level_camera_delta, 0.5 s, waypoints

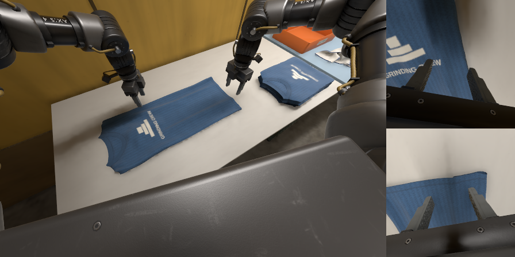R 201 459 500, 1 100 1, 57 0 -82, 64. L -248 460 428, 0 100 -1, -2 1 100, 63. Base. Head -15 60. Camera 1351, 0 87 50, 100 0 0

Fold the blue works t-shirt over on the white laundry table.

R391506404499443501503 L555507528500540500505 B500500500
